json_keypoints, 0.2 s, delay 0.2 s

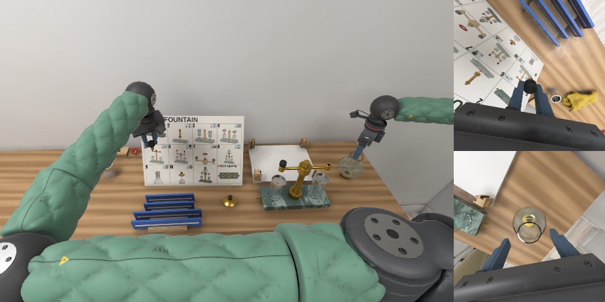R 644 -31 160, 0 0 -100, 80 -60 0, 80. L 529 796 238, 11 9 -99, -62 79 0, 22. Base. Camera -89 486 816, 72 3 -69, 7 -100 2
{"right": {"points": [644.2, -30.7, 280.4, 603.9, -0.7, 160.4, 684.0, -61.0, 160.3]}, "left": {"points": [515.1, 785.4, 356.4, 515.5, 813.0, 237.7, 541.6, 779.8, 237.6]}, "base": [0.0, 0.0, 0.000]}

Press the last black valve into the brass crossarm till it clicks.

{"right": {"points": [644.0, -30.7, 280.6, 603.7, -0.7, 160.7, 683.9, -61.0, 160.6]}, "left": {"points": [519.9, 682.4, 379.1, 520.1, 705.9, 260.3, 542.8, 682.8, 260.2]}}
